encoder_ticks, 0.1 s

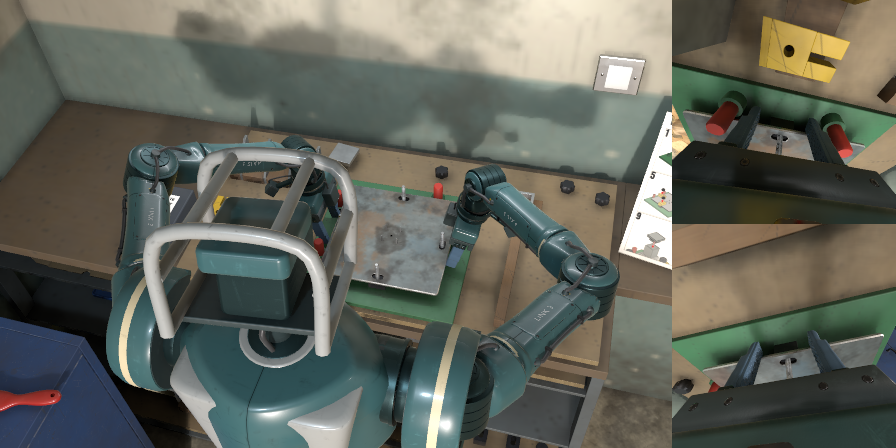R joints 77 33 -88 76 -89 73 132, 539 -137 53, -1 23 -97, -100 0 1, 64. L joints 93 29 -116 77 -70 58 131, 539 135 53, 0 -22 -98, 100 0 0, 64. Torso joints 490. Base. Camera -429 -300 1280, 60 26 -76, 30 -95 -9
2919,2419,1041,2917,1031,2876,3549,64,3109,2378,724,2923,1246,2707,3535,64,490,0,0,2048

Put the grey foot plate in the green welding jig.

2914,2413,1045,2917,1036,2861,3552,64,3104,2373,731,2922,1253,2695,3534,64,489,0,0,2048
